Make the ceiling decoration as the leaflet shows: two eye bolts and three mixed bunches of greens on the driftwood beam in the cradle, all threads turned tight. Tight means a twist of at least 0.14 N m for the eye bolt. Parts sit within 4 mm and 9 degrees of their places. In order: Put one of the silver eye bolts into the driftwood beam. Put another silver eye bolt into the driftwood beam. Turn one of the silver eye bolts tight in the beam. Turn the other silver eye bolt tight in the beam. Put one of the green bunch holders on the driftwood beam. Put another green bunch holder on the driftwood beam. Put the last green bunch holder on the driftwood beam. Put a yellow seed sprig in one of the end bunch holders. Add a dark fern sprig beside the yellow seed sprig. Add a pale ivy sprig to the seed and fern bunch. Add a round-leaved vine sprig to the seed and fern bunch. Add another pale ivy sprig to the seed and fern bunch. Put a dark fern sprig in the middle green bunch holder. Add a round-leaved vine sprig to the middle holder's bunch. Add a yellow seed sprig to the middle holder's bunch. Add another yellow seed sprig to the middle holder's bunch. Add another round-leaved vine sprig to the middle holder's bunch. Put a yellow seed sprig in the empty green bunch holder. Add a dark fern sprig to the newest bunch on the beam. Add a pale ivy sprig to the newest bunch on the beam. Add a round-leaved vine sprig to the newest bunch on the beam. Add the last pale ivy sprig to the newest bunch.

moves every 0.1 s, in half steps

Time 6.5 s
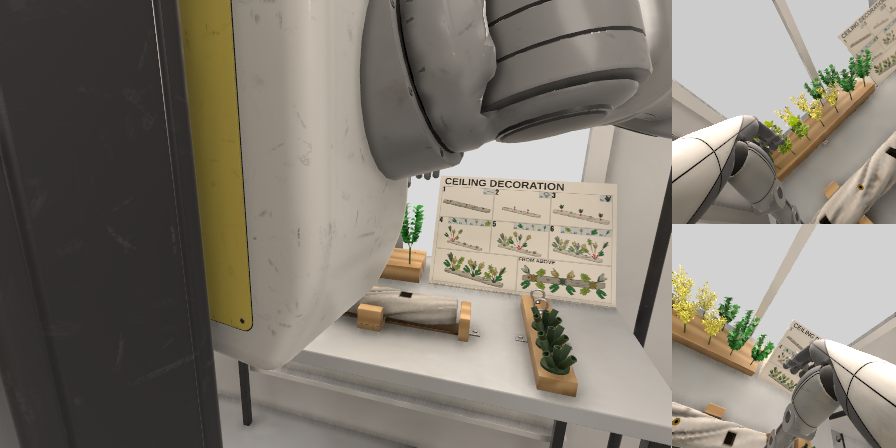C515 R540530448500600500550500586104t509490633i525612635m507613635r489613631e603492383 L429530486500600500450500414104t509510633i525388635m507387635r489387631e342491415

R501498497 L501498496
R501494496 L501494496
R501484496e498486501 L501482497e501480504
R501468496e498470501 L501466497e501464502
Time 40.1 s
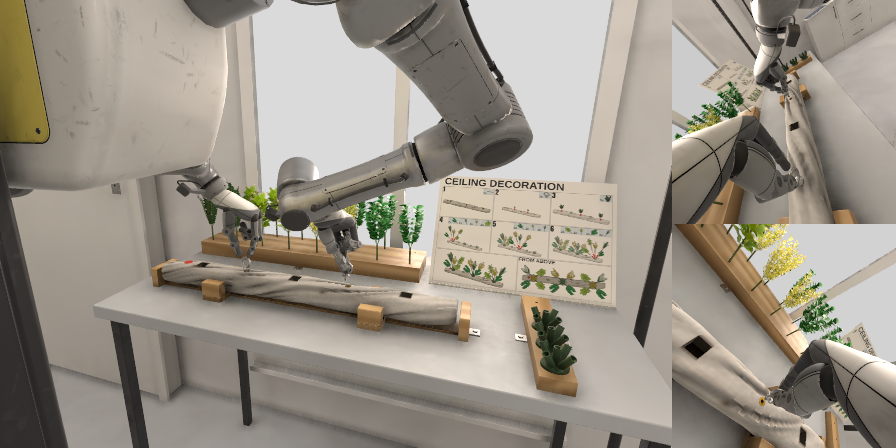C515 R507580453531594486540501591000t518547634i519556636m507549568r489547560e556504398 L446578475500600500400500503001t516462635i517437636m507453580r489456572e348521431

R509508497t502522490
R509510497t502522490
R503510497t502522490
R499510498t502522490
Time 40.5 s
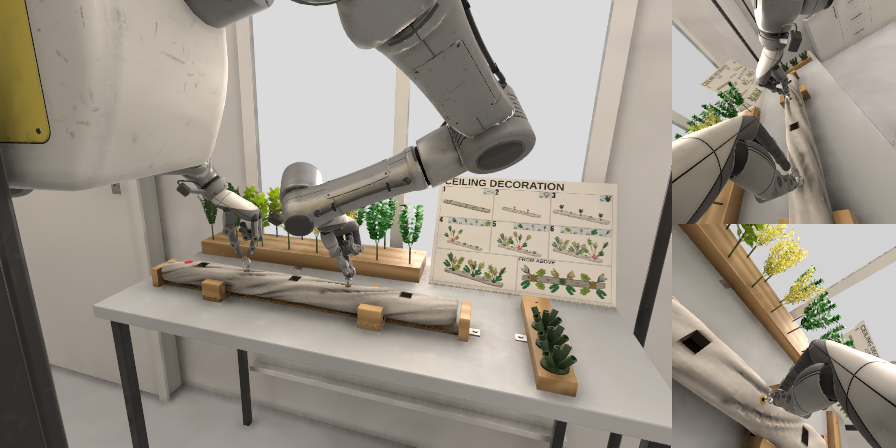C515 R508582453531594486541500591000t518547634i519556636m507549568r489547560e557504397 L446578475500600500400500503001t516462635i517437636m507453580r489456572e348521431

R499510498t502522490
R499508498t502522490
R499506496t502522490
R501504496t502522490
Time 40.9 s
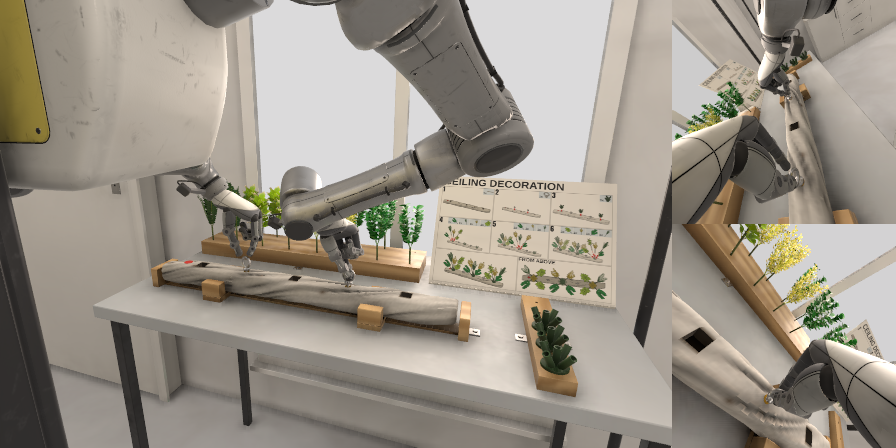C515 R508584453531594486541501591000t518547634i519556636m507549568r489547560e556506397 L446578475500600500400500503001t516462635i517437636m507453580r489456572e348521431

Rt502522490
Rt502522490
Rt502522490
R500498500t502522490
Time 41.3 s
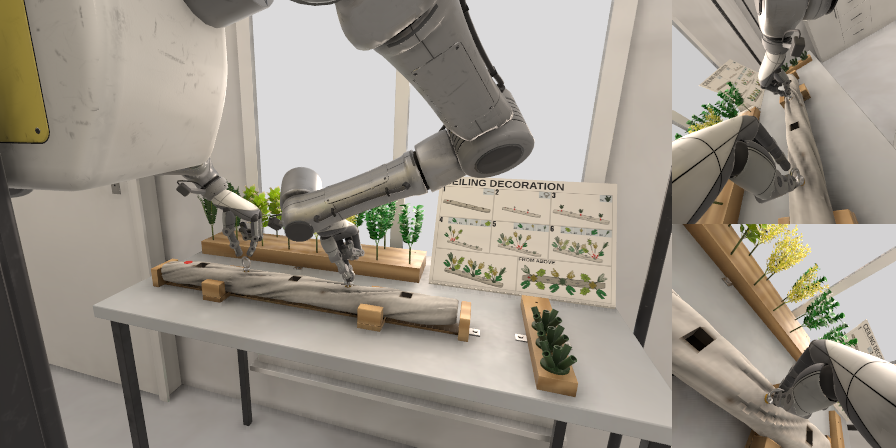C515 R508585453531594486540500591000t518547634i519556636m507549568r489547560e556506397 L446578475500600500400500503001t516462635i517437636m507453580r489456572e348521431

Rt502522490
Rt502522490
R499500496502508499500t502522490
R499502496502516499500t502522490
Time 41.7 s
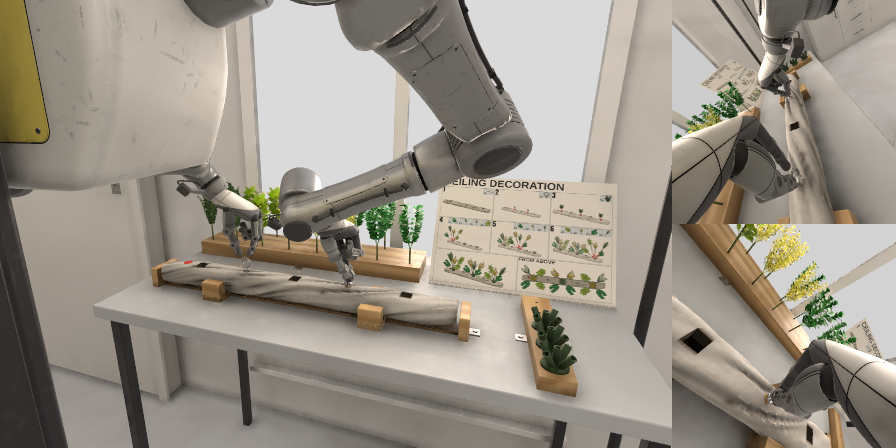C515 R508585453531594485544500590000t518546634i519556636m507549568r489547560e556506397 L446578475500600500400500503001t516462635i517437636m507453580r489456572e348521431

R499502498500526500500t502522490
R500500500500534500500t502522491e473516514
R502500499499538498500t502522490
R501498502500538500500t502522490
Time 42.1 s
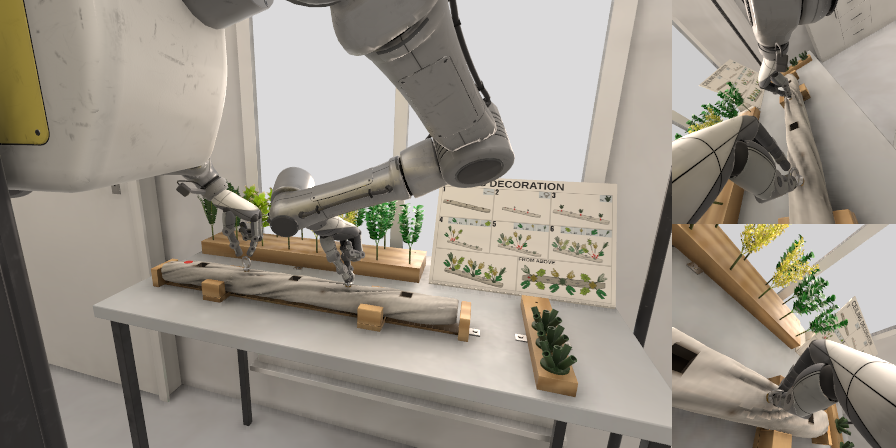C515 R508585453526594478564500576000t518546634i519556636m507549568r489547560e551510398 L446578475500600500400500503001t516462635i517437636m507453580r489456572e348521432

R502500499500538500500t502523490
R502500499499536498500t502523490
R501500497499522498500t502523490
Rt502523490
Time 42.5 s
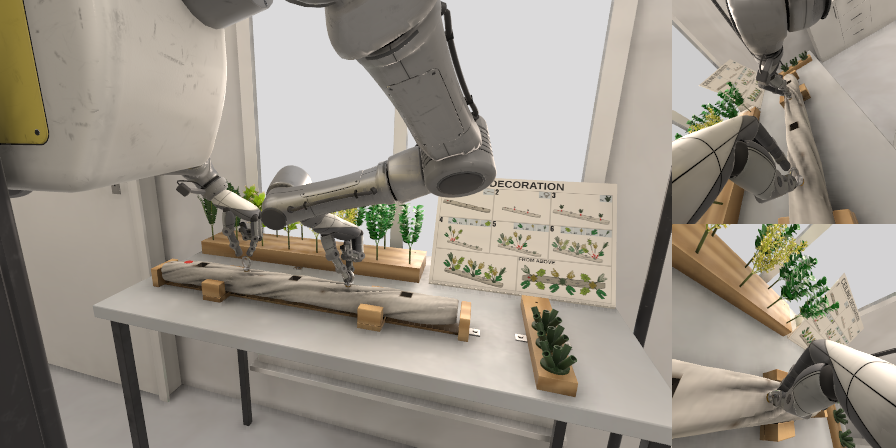C515 R508585453521594473578500562000t518546634i519556636m507549568r489547560e546514399 L446578475500600500400500503001t516462635i517437636m507453580r489456572e348521432

Rt502523490
Rt502523490
Rt502523490
R500498500t502523490e488536477
Rt502523490e471576449
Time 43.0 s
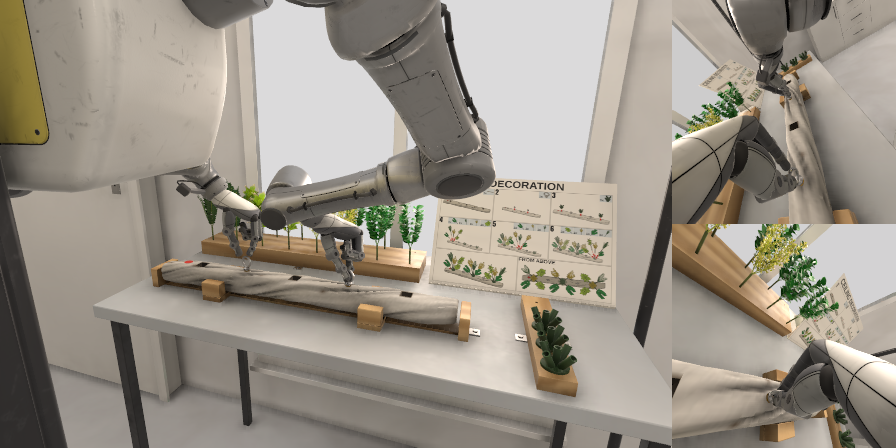C515 R508585453522594473578500562000t518546634i519556636m507549568r489547560e546517397 L446578475500600500400500503001t516462635i517437636m507453580r489456572e348521432

R499500498t502522490e458594434
Rt502522490e446590436
Rt502522490e436584438
R501500497502500499500t502522490e424576442
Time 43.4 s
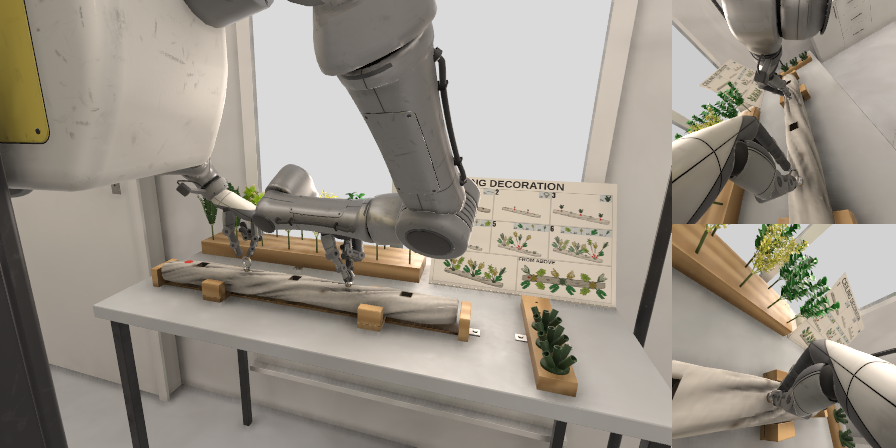C515 R508585453521594473579501562000t518546634i519556636m507549568r489547560e535535384 L446578475500600500400500503001t516462635i517437636m507453580r489456572e348521431

Rt502522490e418568446
Rt502522490e409560451
R499500498t502522490e400550457
Rt502523490e396540462
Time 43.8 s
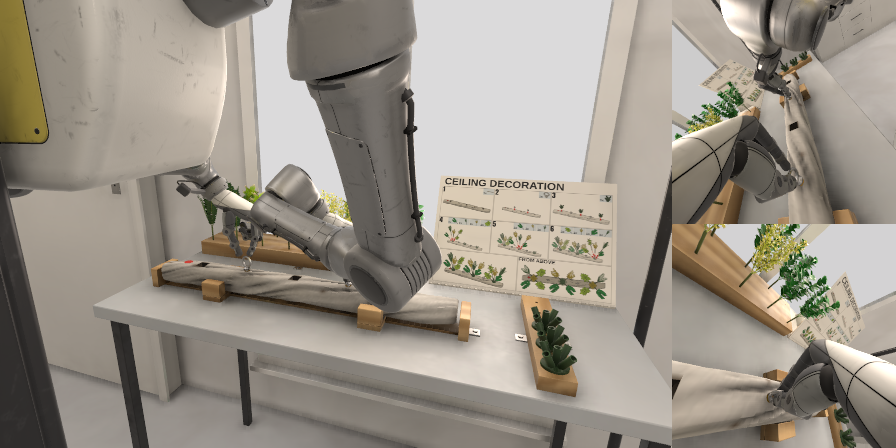C515 R508585453520594473579501562000t518546634i519556636m507549568r489547560e517548373 L446578475500600500400500503001t516462635i517437636m507453580r489456572e348521432

R501500497t502523490e407528471
Rt502522490e447514487
Rt502523490
Rt502523490
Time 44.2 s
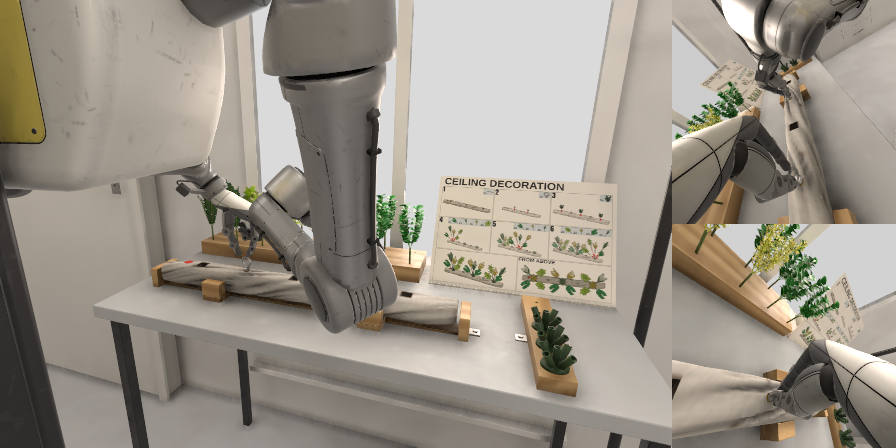C515 R508585453521594473579500562000t518546634i519555636m507549568r489547560e505552368 L446578475500600500400500503001t516462635i517437636m507453580r489456572e348521432

Rt502523490
Rt502522490i503477489
Rt501517493i502482492m500500502r500499501
Rt500505498i500495497m500499506r500498505
Rt499494500i498506500m500499511r500497510
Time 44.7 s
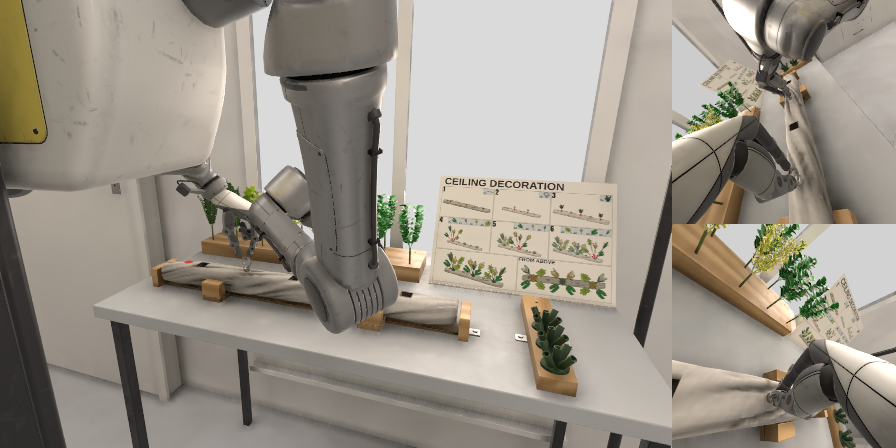C515 R508585453521594473578500562000t518545634i521555636m507548569r489546561e505552368 L446578475500600500400500503001t516462635i517437636m507453580r489456572e348521432

Rt499492500i497508500
Rm500500506r500499506
Ri499504500
hold
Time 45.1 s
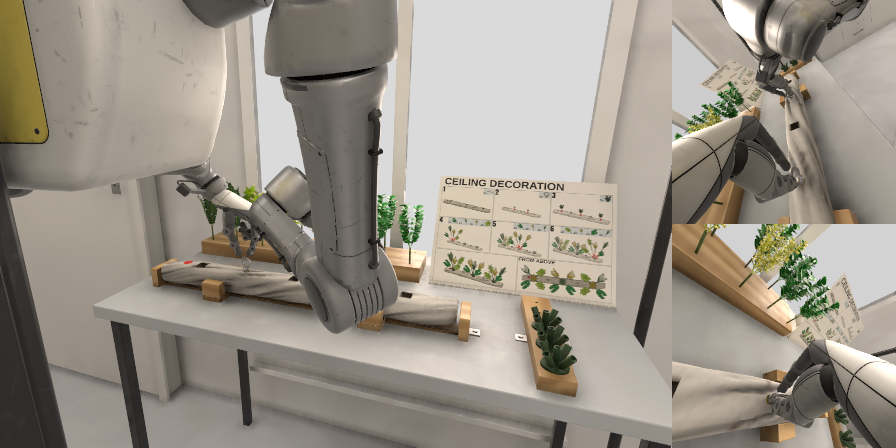C515 R508585453521594473579500562002t516537634i518563635m507547580r489543571e505552368 L446578475500600500400500503001t516462635i517437636m507453580r489456572e348521432

hold
R501492496508500506500
R502484495518500515500
R502478493524500519500
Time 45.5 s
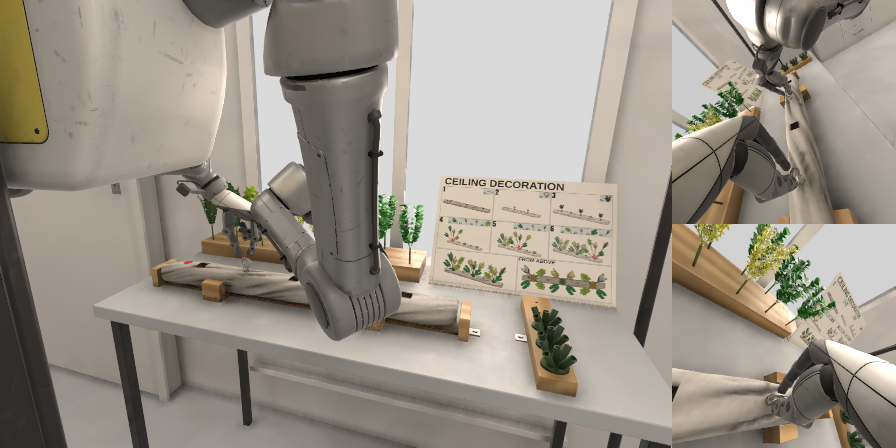C515 R508584453517596479579500562002t516537634i517563635m507547580r489543571e506553366 L446578475500600500400500503001t516462635i517437636m507453580r489456572e348521432

R504478492526500520500
R504480492526500519500
R502480493524498519500
R502486495515466514500e572498464 L501498497500492500500
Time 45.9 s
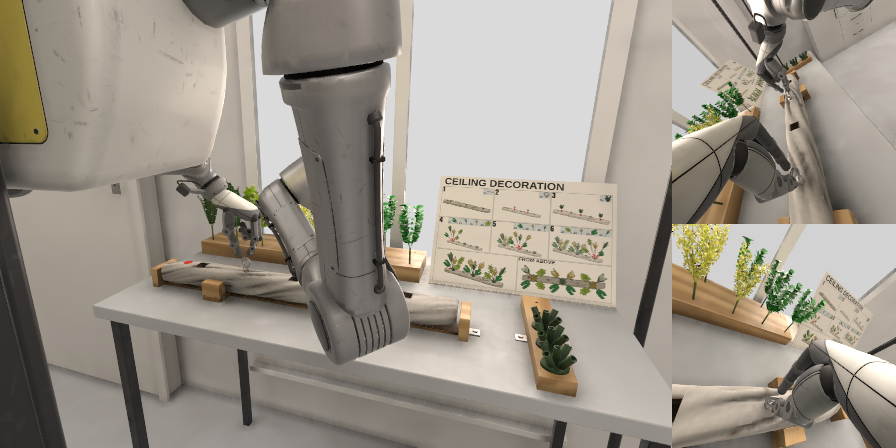C515 R507579453501600498577500564002t516537634i517563635m507547580r489543571e507556357 L446578475500600500400500503001t516462635i517437636m507453580r489456572e348521432

R501494497506426506500e609488460 L501498497500484500500
R503500497501404502500 L503500497500478500500
R503498497501398502500 L503498497502478499500
R501498497501396502500 L499498498502478499500
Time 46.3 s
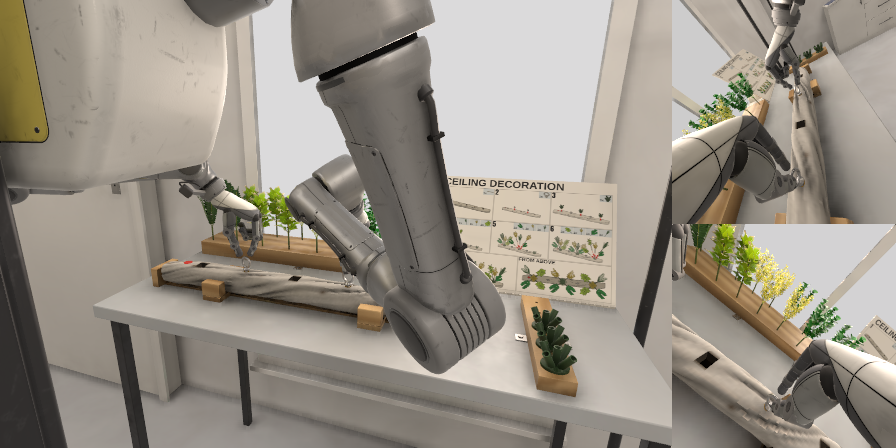C515 R508579453501600500519500598002t516537634i517563635m507547580r489543571e530552349 L447578475500600500401500487001t516462635i517437636m507453580r489456572e347524428

R501498497501394502500 L497498499500478500500
R501498497501394502500 L499500498500478500500
R501498497499396503500 L501500497500478500500
R504498499499396503500 L501498497500478500500
